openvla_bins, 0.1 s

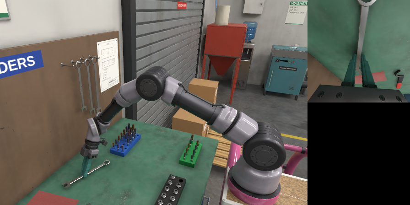R -337 342 1049, -28 95 12, 73 29 -62, 12. Camera 766, 2 -91 -41

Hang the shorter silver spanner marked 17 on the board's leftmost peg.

128 116 123 128 128 128 1
